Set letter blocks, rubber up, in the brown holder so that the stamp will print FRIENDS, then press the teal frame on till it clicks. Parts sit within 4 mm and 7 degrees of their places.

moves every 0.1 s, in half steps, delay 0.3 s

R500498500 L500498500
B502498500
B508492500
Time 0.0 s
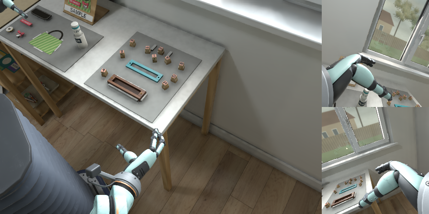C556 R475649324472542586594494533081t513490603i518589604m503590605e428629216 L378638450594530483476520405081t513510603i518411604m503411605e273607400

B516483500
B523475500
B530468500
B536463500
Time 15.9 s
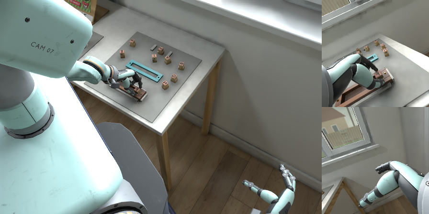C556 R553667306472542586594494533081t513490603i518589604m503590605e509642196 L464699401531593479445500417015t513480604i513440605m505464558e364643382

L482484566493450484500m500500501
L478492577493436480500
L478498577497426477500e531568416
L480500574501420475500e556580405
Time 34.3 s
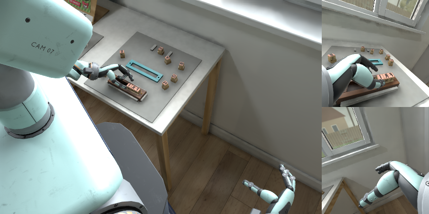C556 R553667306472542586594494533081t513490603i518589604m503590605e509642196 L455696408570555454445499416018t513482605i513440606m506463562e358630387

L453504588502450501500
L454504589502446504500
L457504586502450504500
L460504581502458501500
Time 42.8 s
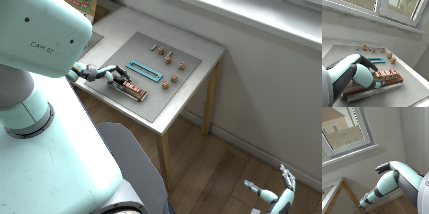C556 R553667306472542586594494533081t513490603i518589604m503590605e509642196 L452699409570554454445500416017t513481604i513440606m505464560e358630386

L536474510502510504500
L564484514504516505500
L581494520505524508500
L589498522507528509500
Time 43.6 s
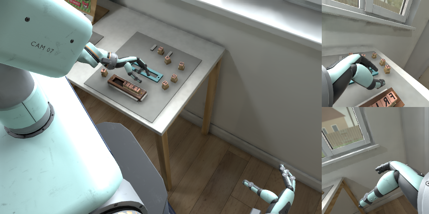C556 R553667306472542586594494533081t513490603i518589604m503590605e509642196 L472695413557560444430501429017t513481604i513440606m505464562e372626405

L519496504
L504496500
hold
hold
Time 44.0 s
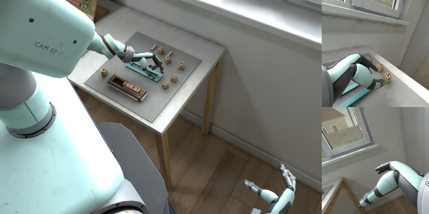C556 R553667306472542586594494533081t513490603i518589604m503590605e509643196 L483695416548564440423500437017t513481604i513440606m505464562e387624416

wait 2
L511506485
L520516474500502500500
L522518471
L520516474
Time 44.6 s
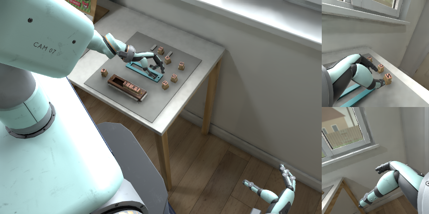C556 R553667306472542586594494533081t513490603i518589604m503590605e509643196 L483695416548564441423500437017t513481604i513440606m505464562e388624416

L512512479
L507506488
L504500493
hold
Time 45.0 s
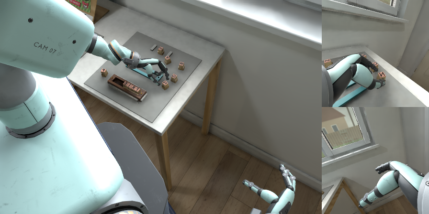C556 R553667306472542586594494533081t513490603i518589604m503590605e509643196 L488700410548564440422500437017t513481604i513440606m505464562e391629415

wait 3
Lt500497500i500505499
Lt500492500i500507500
L497498501t500489500
Lt500495500i500505500
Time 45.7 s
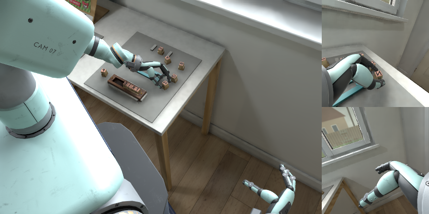C556 R553667306472542586594494533081t513490603i518589604m503590605e509643196 L489701409548564440422500437017t513481604i513440606m505464562e392630415

L498496499t499496500i500506500
Lt500499499i500504499
Lt500494498i501507498m500500498
Lt501491497i501508497m500500497
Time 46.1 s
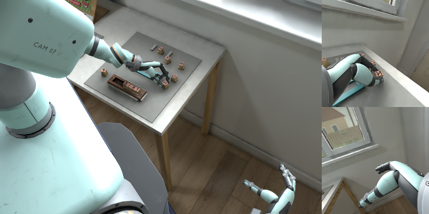C556 R553667306472542586594494533081t513490603i518589604m503590605e509643196 L489701409548564440422500437006t513473605i513446606m505464563e392630415

L498494499
L498474499t501491498i501508498m500500497
L494452499m500500497
L465444505497494501500
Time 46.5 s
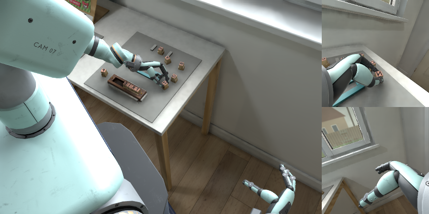C556 R553667306472542586594494533081t513490603i518589604m503590605e509643196 L489701409548564440422500437004t513473604i513448605m505464561e392630415

L431450511494486503500
L400470516490478506500m500500497
L383488517487474506500
L385496518488474505500
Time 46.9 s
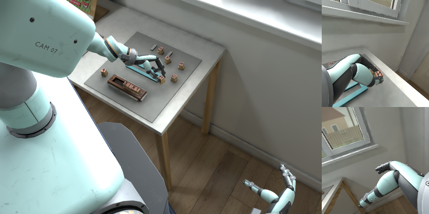C556 R553667306472542586594494533081t513490603i518589604m503590605e509643196 L484692410549564441424498435004t513473604i513448606m505463558e387623416

L397500518491478504500m500500498
L418500512494484503500
L444500509495490501500
L469500505m500499499
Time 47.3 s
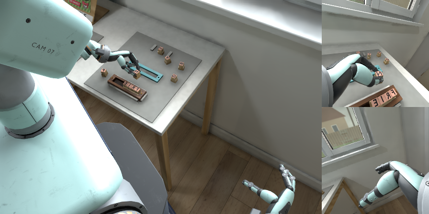C556 R553667306472542586594494533081t513490603i518589604m503590605e509642196 L461689415557562446438489422004t513473604i513448606m505463555e369615407

hold
hold
hold
L492504486499498502500
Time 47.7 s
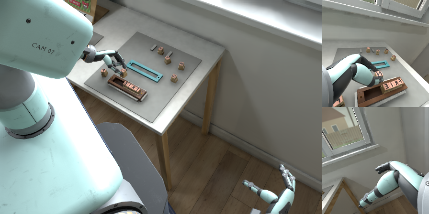C556 R553667306472542586594494533081t513490603i518589604m503590605e509643196 L450689416559561447443486419004t513473604i513448606m505463554e362611402

L485510475496496502500
L485516477
L492520486
L500520493
L504514498
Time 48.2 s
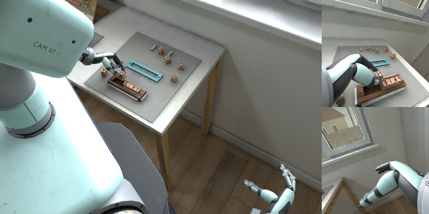C556 R553667306472542586594494533081t513490603i518589604m503590605e509643196 L449691414560561447444484419005t513473604i513448606m505462553e360611400

L507508500
L509502501502500501500
L504502498511500493500
L497504494520500486500
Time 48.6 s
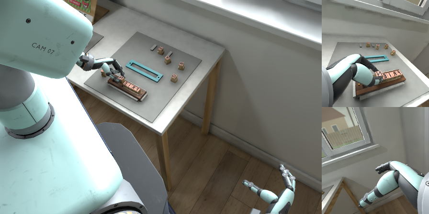C556 R553667306472542586594494533081t513490603i518589604m503590605e509643196 L448695412560560447444484418005t513473604i513448606m505462553e360615398

L495508492520498486500
L495510492514498492500e487544451
L498510496508498495500e494526471
L499506497e499510490
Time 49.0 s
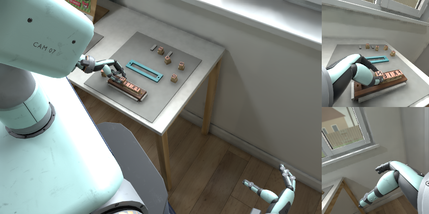C556 R553667306472542586594494533081t513490603i518589604m503590605e509643196 L449697412563561452444493418005t513473604i513448606m505462553e358621393

L501502498e501504498
Le502502501
L500498500
hold
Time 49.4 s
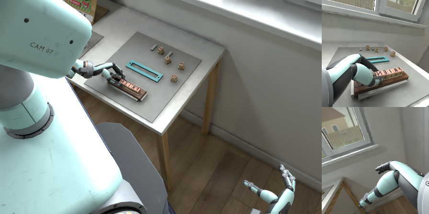C556 R553667306472542586594494533081t513490603i518589604m503590605e509642196 L449699411566561457445501417005t513473604i513448606m505462553e356627387

Lt500494498i501506498
Lt500498499i500502499
Lt500501500i500499500
Lt500501500i500499500
L500496500t500502500i500498500
Lt500502500i500497500
Lt500506500i500494500m500500501
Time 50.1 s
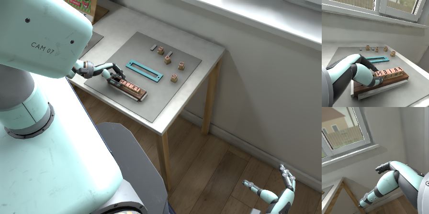C556 R553667306472542586594494533081t513490603i518589604m503590605e509642196 L449699411566561457445501417007t513474604i513447606m505462553e356627387

Lt500506500i500493500m500501504
Li500495500
Lt500503500i500498500m500500505
Lm500500505
Lm500500505
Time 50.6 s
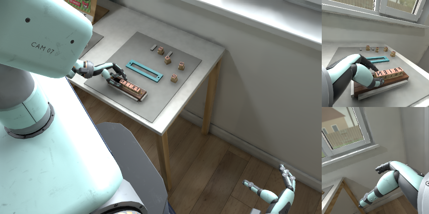C556 R553667306472542586594494533081t513490603i518589604m503590605e509642196 L449699411566561457445501417014t513479605i513442606m505463554e356627387

L500494500500502500500m500501503
L504478500500504500500m500500502
L515464502502510501500
L540466507504526505500
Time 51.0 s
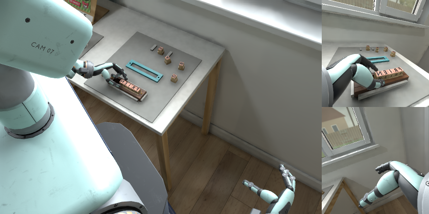C556 R553667306472542586594494533081t513490603i518589604m503590605e509642196 L449699411566561457445501417017t513481604i513439606m505463560e356627387

L566478513507542509500
L579488519508556510500e602460615
L584492524513564510500
L579492523516570509500
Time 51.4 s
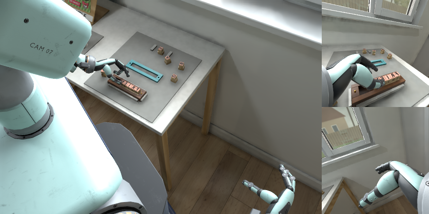C556 R552667306472542586594494533081t513490603i518589604m503590605e509642196 L453694411560563451436502423017t513481605i513439606m505463562e360621395

L576490521517572510500
L573492518518572508500
L575492514520570505500
L578494513521570501500
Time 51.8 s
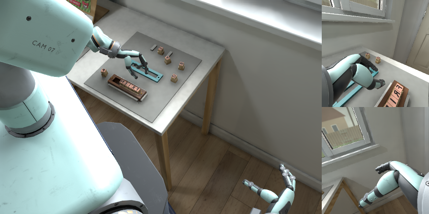C556 R553667306472542586594494533081t513490603i518589604m503590605e509642196 L469693415530571436408502460017t513481605i513440606m505463562e384615417

L579494512519568499500
L577494511517562498500
L573494510514554496500
L560496508509540496500
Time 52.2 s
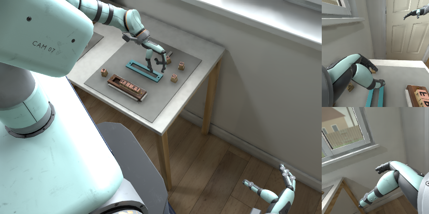C556 R553667306472542586594494533081t513490603i518589604m503590605e509642196 L485693419493580441401501513017t513482605i513440606m505463562e411618425

L545496503506524497500
L522496502505512499500
hold
L498498499
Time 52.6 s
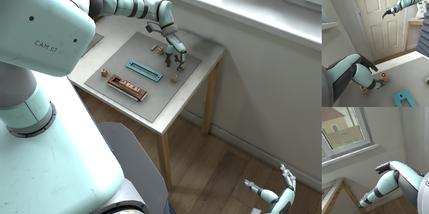C556 R553667306472542586594494533081t513490603i518589604m503590605e509642196 L500692422474585455414500551017t513482605i513440606m505463562e438621422

hold
L498500496
L493512489
L486526480
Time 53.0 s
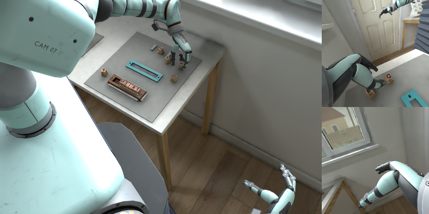C556 R553667306472542586594494533081t513490603i518589604m503590605e509642196 L503692423472587458417500555017t513482605i513440606m505463562e444622421

L484530476
L484526479
L489518484
L492510490
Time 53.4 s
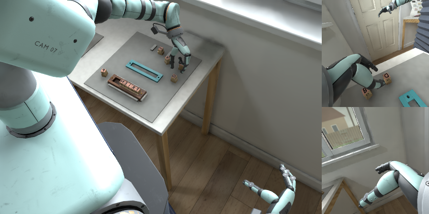C556 R553667306472542586594494533081t513490603i518589604m503590605e509642196 L502696420472587458417500555017t513482605i513440606m505463562e442623420

L496504495
hold
hold
Lt500497500i500504500
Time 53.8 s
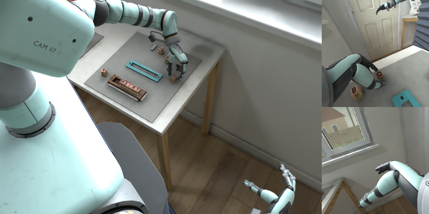C556 R553667306472542586594494533081t513490603i518589604m503590605e509642196 L499701417472587458417500555017t513482605i513440606m505463562e440626420

Lt500491500i500510500
L497496498t500496500i500505500
Lt500493499i500507498m500500499
Lt500498500i500505500m499500500
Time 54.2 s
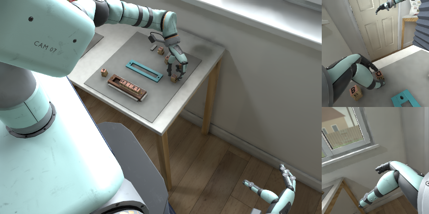C556 R553667306472542586594494533081t513490603i518589604m503590605e509642196 L499701417472587458417500555016t513480605i513441606m505463562e440626420

L498498499t500496500m500500501
Lt500499500i500501500m500500501
Lt500495498i501505497m500500498
L498492499t500493498i501506497
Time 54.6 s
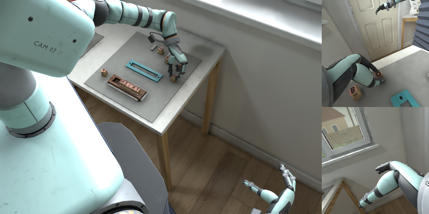C556 R553667306472542586594494533081t513490603i518589604m503590605e509642196 L499701417472587458417500555007t513475604i513448606m505463562e439626420

L498472499
L491450499500494500500t501491498i501508498m500500497
L465446500499474502500
L433454503501452503500m500500497
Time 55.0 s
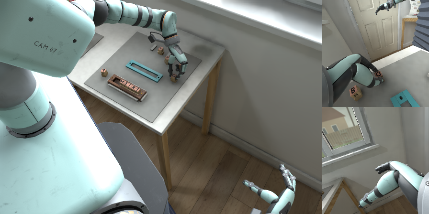C556 R553667306472542586594494533081t513490603i518589604m503590605e509642196 L499700417472587458417500555005t513474604i513449605m505463561e439625420

L412472504500434504500t501492498m500500497
L403486503499420506500
L406494503496414507500
L408496502494414506500m500500498
